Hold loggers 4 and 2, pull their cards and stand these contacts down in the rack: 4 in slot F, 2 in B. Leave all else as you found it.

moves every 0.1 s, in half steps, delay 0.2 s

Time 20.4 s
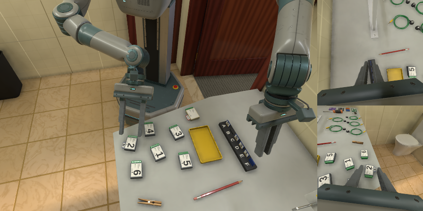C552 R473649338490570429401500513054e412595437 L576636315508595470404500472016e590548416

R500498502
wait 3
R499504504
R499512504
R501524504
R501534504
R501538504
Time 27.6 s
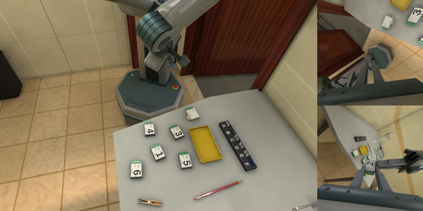C552 R507620401518539410462418457039e423555439 L508615395519580556448557437016e558532407

hold
L498498502
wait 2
L496494501
L493490497
L490480492
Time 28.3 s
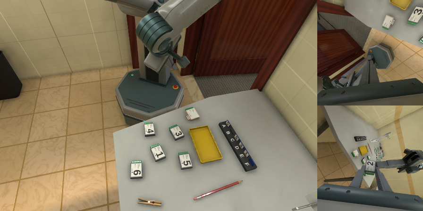C552 R507620401517539410462418457039e423555439 L508615395520580557448558437001e557532407

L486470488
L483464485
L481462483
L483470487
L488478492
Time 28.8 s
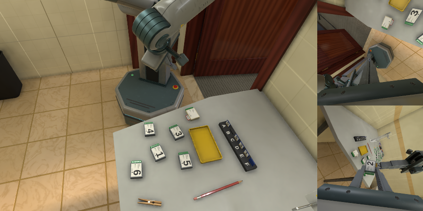C552 R507620401517539409462418458039e423555439 L506611392519580557448558437001e555531407

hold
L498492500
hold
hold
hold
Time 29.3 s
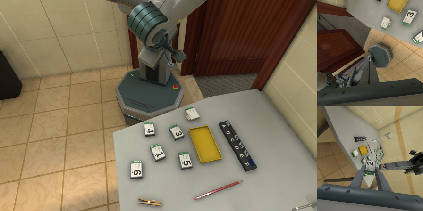C552 R507620401518539410462418457039e423555439 L505608391519580557448558437001e552530407

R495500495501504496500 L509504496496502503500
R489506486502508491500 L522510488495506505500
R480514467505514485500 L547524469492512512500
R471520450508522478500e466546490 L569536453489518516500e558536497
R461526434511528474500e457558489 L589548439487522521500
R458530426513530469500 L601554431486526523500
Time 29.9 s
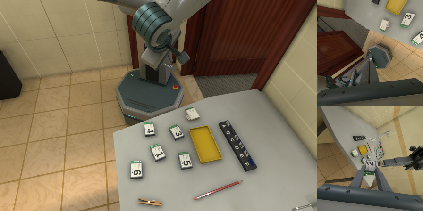C552 R505621399516540410457420458039e422557438 L508609388519582555444555437001e555530407

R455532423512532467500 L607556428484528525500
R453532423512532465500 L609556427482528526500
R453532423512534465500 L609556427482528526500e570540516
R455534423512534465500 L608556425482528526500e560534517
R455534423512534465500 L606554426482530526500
